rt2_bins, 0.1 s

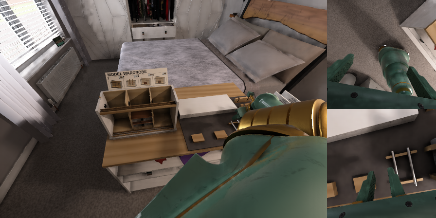R 146 -691 916, 31 -19 -93, -55 -83 -1, 26. L 389 269 1133, 0 0 -100, 0 -100 0, 110. Base. Head -43 46. Camera 93 -55 1482, 51 -47 -72, -68 -73 0

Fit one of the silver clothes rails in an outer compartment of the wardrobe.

0 122 123 114 129 130 128 194 128 128 128 128 128 128 0 128 128 128 128 128
